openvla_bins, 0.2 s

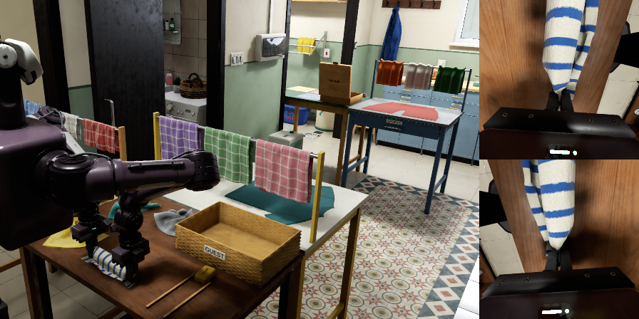R -337 373 1349, -3 94 35, 61 -26 75, 4. L -505 324 1471, -3 94 34, -61 26 -75, 4. Base. Camera 839, 3 -94 -34

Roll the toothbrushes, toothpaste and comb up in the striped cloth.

128 125 128 128 128 128 3 129 124 126 128 128 128 4 128 128 128
